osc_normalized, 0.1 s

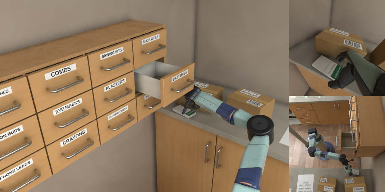R 37 -780 968, 27 -32 -91, -66 -75 7, 76, tips 15 2 124, 24 92 126, 6 92 125, -10 40 66, -21 39 59. Camera 327 602 1785, -3 -89 -46, -100 5 -4

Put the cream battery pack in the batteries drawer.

[0.006, -0.027, -0.032, 0.026, 0.005, -0.021, -0.57, 0.000, 0.000, 0.000, 0.000, 0.000, 0.000, 0.000, 0.000, 0.000, 0.000, 0.000, 0.000, 0.000, 0.000, 0.000]
